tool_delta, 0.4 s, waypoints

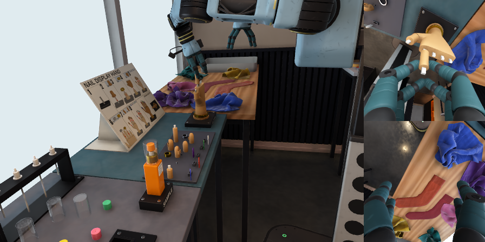R 297 157 1433, 0 100 0, -96 0 -28, 112, tips 19 -66 131, 19 66 131, -19 66 131, -19 -66 131. L 63 215 1081, 34 94 -1, -11 5 99, 10, tips 18 12 130, 19 -14 131, -19 -4 127, -19 5 127. Base. Camera 1275, -3 36 93, 100 7 0

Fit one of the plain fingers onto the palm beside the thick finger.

R500500500 L503500510500500500490t501474486i500541469m500530477r500470477 B500500500
